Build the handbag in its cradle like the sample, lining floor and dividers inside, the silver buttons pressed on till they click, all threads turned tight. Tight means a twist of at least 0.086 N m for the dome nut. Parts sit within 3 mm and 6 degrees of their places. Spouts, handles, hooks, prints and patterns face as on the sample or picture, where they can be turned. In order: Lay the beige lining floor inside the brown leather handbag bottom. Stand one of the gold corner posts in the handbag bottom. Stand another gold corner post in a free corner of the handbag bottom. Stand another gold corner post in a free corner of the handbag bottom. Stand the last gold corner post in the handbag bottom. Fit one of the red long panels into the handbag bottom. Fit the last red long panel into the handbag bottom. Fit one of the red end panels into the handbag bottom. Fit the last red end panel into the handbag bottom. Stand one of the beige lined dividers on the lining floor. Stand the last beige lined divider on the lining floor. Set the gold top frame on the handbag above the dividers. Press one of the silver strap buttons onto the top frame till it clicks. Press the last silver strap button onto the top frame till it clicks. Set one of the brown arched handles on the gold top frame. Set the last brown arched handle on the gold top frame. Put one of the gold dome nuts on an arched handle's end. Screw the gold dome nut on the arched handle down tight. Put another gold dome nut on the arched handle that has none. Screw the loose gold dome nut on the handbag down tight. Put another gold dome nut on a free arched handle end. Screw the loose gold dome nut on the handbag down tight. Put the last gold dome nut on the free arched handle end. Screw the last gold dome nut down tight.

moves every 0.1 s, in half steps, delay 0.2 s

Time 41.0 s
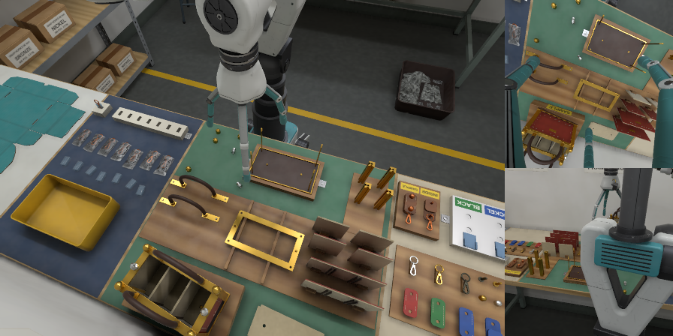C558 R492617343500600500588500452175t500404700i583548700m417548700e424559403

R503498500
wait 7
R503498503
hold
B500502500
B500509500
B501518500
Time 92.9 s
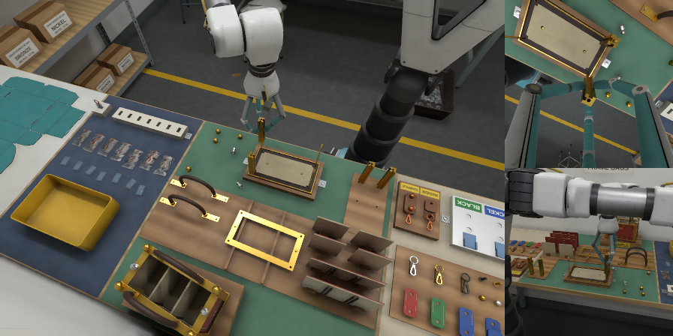C558 R500655378499600500407499536015t500487698i513508699m488506699e473568461

R504532501
R503516500i489496496m510498497
R504504498
R505500494
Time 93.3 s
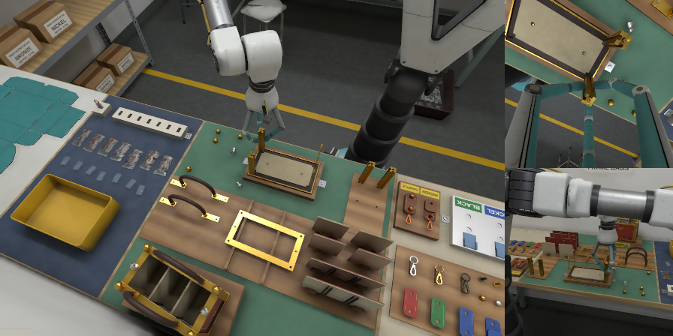C558 R500663378498600500407499536015t500487698i513508699m488507699e473570460

hold
R504500496m510497497
R504500498
R503502500
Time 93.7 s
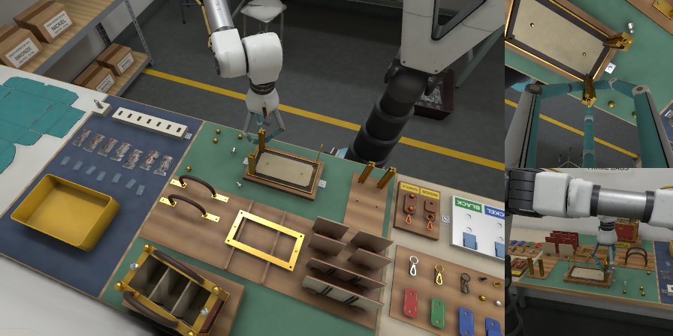C558 R500663378498600500407499536015t500487698i512508699m488507699e472571459

R504502501
R503502503
hold
R502500504
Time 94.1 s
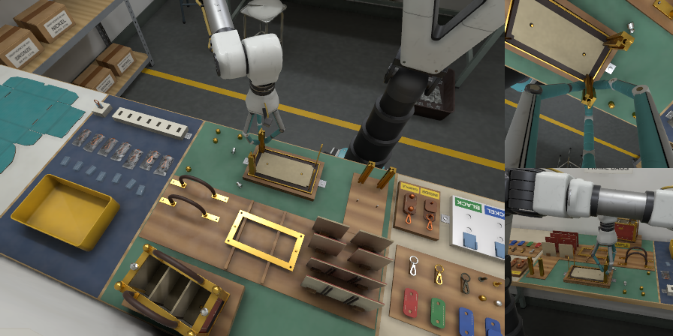C558 R500664378498600500407499536015t500487698i512508699m488507699e472571459

hold
Rt500502499i492497497m508498497
Rt500501500i497499499m503499499
Rt500499500i501500500m499500500
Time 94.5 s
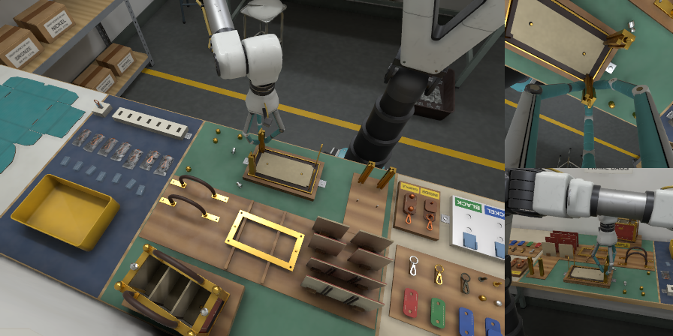C558 R500664378499600500407499536015t500487698i513508699m488507699e472571459

Rt500499500i501501500m499501500
Rt500498500i501501500m498501500
Rt500497500i502501500m498502500
Rt500497500i502502500m497502500
Rt500497500i503501500m497502500
Rt500497501i502501500m497502500
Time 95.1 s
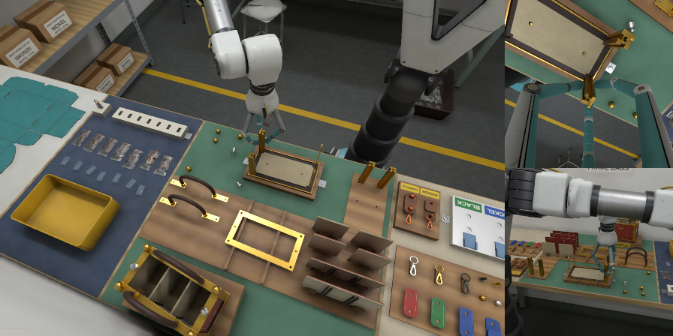C558 R500664378498600500407499536021t500484698i515509699m486508699e472571459

hold
Rt500498501
Ri501500500
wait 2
R503478500
R503456500
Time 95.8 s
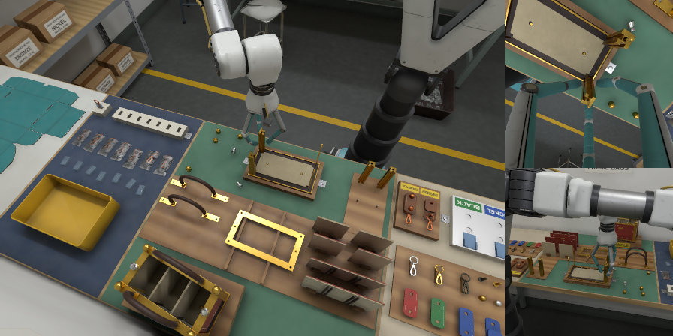C558 R500664378498600500407499536030t500479699i518510699m482511699e472571459

R503422500500494500500
R507398501500488500500
R518376495500482500500
R539374490501476499500e494478486
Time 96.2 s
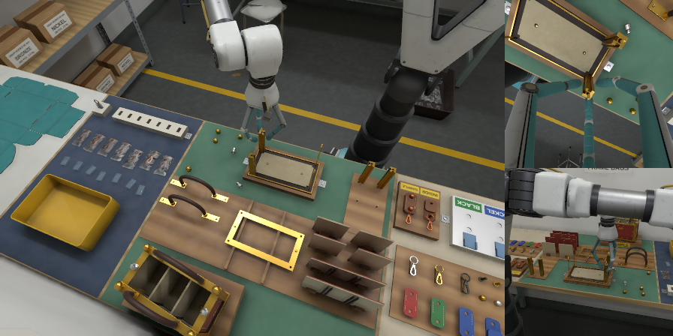C558 R500655378499600499406499534030t500479699i519510699m482511699e473569461

R574398476501472499500e485488448
R606436464503470500500e476494405
R628478455503472500500
R639508451503476500500
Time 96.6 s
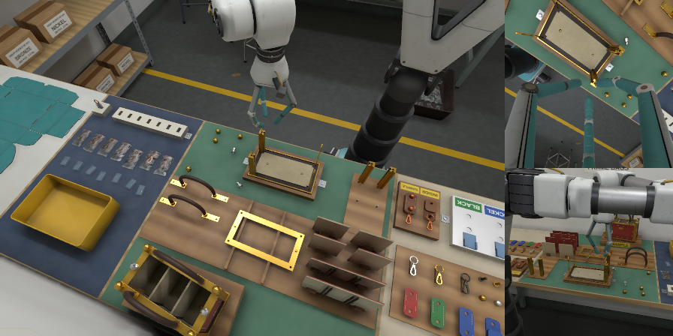C558 R507639376499600499403499523030t500479699i519510699m482511699e472566458

R642524451500478500500
R642532451499478499500
R642532451499478499500e514530331
R642532451500478497500
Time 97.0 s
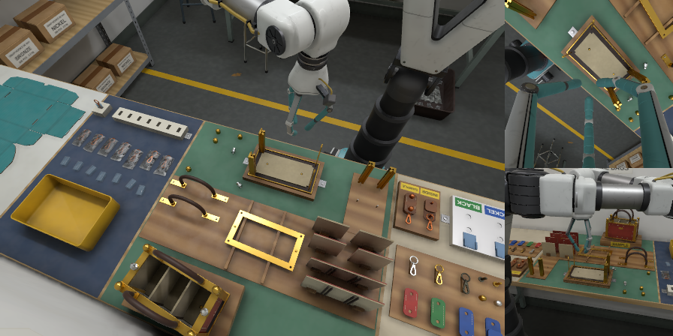C558 R531641367498600500400499507030t500479699i519510699m482511699e468570427

R642532451500478497500
R642532451501478499500
R638532453499480499500
R633530456499480499500
